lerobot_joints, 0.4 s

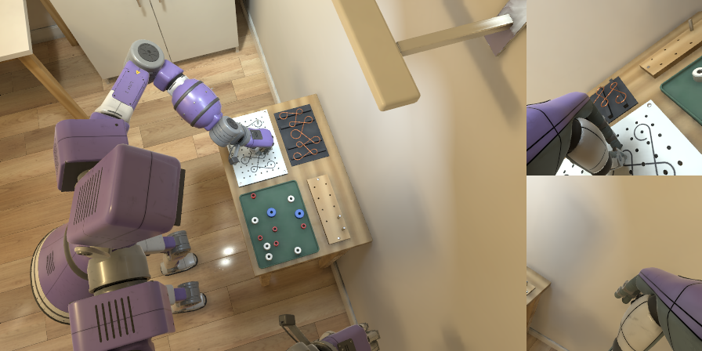R joints 21 117 20 111 102 -61 32, 473 -339 402, 0 0 -100, 100 0 0, 96, tips 15 -12 123, 21 106 124, 4 106 125, -13 107 122. L joints 88 66 -94 119 25 -55 77, 472 243 41, 2 0 -100, -100 -1 -2, 0, tips 15 -38 124, 17 -55 125, 7 -45 63, -10 -43 56. Torso joints 433. Base. Camera 333 -258 1298, 9 32 -94, 96 -27 0
{"right_j1.pos": 21.2, "right_j2.pos": 117.2, "right_j3.pos": 20.5, "right_j4.pos": 110.8, "right_j5.pos": 102.0, "right_j6.pos": -61.0, "right_j7.pos": 32.1, "right_grip.pos": 100, "right_thumb_x.pos": 14.9, "right_thumb_y.pos": -12.0, "right_thumb_z.pos": 123.1, "right_index_x.pos": 21.1, "right_index_y.pos": 105.6, "right_index_z.pos": 124.2, "right_middle_x.pos": 3.9, "right_middle_y.pos": 106.3, "right_middle_z.pos": 125.3, "right_ring_x.pos": -12.5, "right_ring_y.pos": 106.7, "right_ring_z.pos": 121.6, "left_j1.pos": 88.0, "left_j2.pos": 66.3, "left_j3.pos": -94.2, "left_j4.pos": 118.6, "left_j5.pos": 25.2, "left_j6.pos": -54.7, "left_j7.pos": 76.8, "left_grip.pos": 0, "left_thumb_x.pos": 15.1, "left_thumb_y.pos": -37.7, "left_thumb_z.pos": 123.9, "left_index_x.pos": 16.6, "left_index_y.pos": -55.4, "left_index_z.pos": 125.4, "left_middle_x.pos": 6.7, "left_middle_y.pos": -45.2, "left_middle_z.pos": 62.7, "left_ring_x.pos": -9.9, "left_ring_y.pos": -42.6, "left_ring_z.pos": 55.7, "t1.pos": 432.7, "forward.pos": 0.0, "left.pos": 0.0, "turn_left.pos": 0.0}

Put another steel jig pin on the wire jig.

{"right_j1.pos": 21.2, "right_j2.pos": 117.2, "right_j3.pos": 20.5, "right_j4.pos": 110.8, "right_j5.pos": 102.0, "right_j6.pos": -61.0, "right_j7.pos": 32.1, "right_grip.pos": 100, "right_thumb_x.pos": 14.9, "right_thumb_y.pos": -12.0, "right_thumb_z.pos": 123.1, "right_index_x.pos": 21.1, "right_index_y.pos": 105.6, "right_index_z.pos": 124.3, "right_middle_x.pos": 3.9, "right_middle_y.pos": 106.3, "right_middle_z.pos": 125.3, "right_ring_x.pos": -12.6, "right_ring_y.pos": 106.7, "right_ring_z.pos": 121.6, "left_j1.pos": 87.1, "left_j2.pos": 66.5, "left_j3.pos": -94.1, "left_j4.pos": 118.8, "left_j5.pos": 23.1, "left_j6.pos": -54.4, "left_j7.pos": 78.0, "left_grip.pos": 0, "left_thumb_x.pos": 16.7, "left_thumb_y.pos": -48.4, "left_thumb_z.pos": 120.1, "left_index_x.pos": 18.0, "left_index_y.pos": -44.7, "left_index_z.pos": 121.8, "left_middle_x.pos": 6.7, "left_middle_y.pos": -45.2, "left_middle_z.pos": 62.5, "left_ring_x.pos": -9.9, "left_ring_y.pos": -42.7, "left_ring_z.pos": 55.6, "t1.pos": 432.7, "forward.pos": 0.0, "left.pos": 0.0, "turn_left.pos": 0.0}
